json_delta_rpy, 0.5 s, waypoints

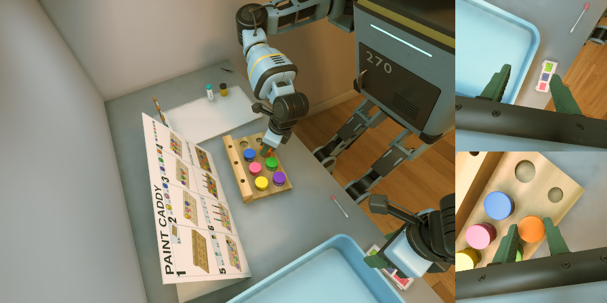R 474 -68 50, 17 -21 -96, -78 -62 0, 38. L 457 338 170, 2 -14 -99, -98 -20 1, 60. Base. Camera 748 329 683, -20 -56 -80, -90 43 -8

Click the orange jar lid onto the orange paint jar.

{"right": {"position": {"x": 1.2, "y": -1.4, "z": -9.1}, "grip": 0.26}, "left": {"position": {"x": 0.1, "y": 0.1, "z": -0.2}, "rotation": {"roll": 0.0, "pitch": 0.1, "yaw": 0.0}}, "base": {"forward": 0.2, "left": 0.0, "turn_left": 0.0}}
